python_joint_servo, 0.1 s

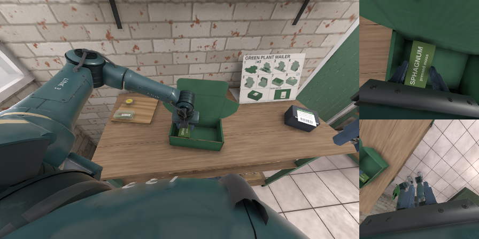R joints 125 60 -100 119 -65 100 -110, 359 -241 327, 0 0 -100, -17 -99 0, 24. L joints 93 36 -114 107 -110 68 -89, 469 152 71, 24 6 -97, 24 -97 -1, 55. Torso joints 456. Base. Head 23 47. Camera 104 31 534, 63 26 -73, 38 -92 0
right.servo_j([2.176, 1.039, -1.739, 2.073, -1.131, 1.739, -1.928])
right.gripper.move(0.024)
left.servo_j([1.619, 0.624, -1.986, 1.864, -1.917, 1.186, -1.555])
left.gripper.move(0.055)
torso.move(0.456)
base.move(0.000, 0.000, 0.000)
head.move(0.393, 0.816)

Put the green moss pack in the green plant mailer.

left.servo_j([1.553, 0.604, -2.011, 1.824, -1.983, 1.139, -1.536])
left.gripper.move(0.054)
